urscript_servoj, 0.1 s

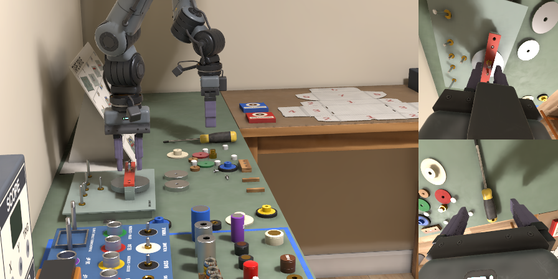R joints 29 17 -106 88 -45 -55 -30, 129 -31 71, 0 0 -100, -6 -100 0, 94. L joints 49 50 -109 78 -35 -16 26, 337 372 76, 0 0 -100, -100 -2 0, 30. Torso joints 716. Base. Camera 267 1793 526, -7 -96 -27, -100 8 -2
servoj([0.5073, 0.2905, -1.8481, 1.5398, -0.7876, -0.9685, -0.5257]) # right
rq_move(0) # right
servoj([0.8475, 0.8782, -1.8945, 1.3675, -0.6076, -0.2710, 0.4507]) # left
rq_move(173) # left
set_torso([0.716])
set_base([0.000, 0.000, 0.0000])

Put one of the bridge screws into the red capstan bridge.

servoj([0.5070, 0.2917, -1.8491, 1.5412, -0.7870, -0.9691, -0.5255]) # right
servoj([0.8447, 0.9429, -1.8445, 1.4864, -0.6556, -0.3324, 0.6028]) # left
